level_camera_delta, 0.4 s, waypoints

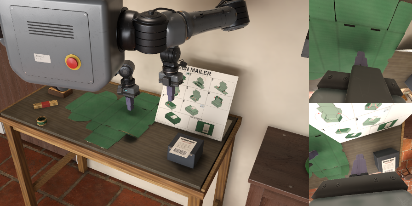R 89 727 1245, 6 100 -4, 85 -7 -53, 0. L -103 863 1376, 7 100 -4, 84 -8 -53, 0. Base. Camera 927, 1 52 85, 100 -2 0

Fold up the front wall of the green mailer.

R593480469505499509500 L539501467496500493500 B500500500
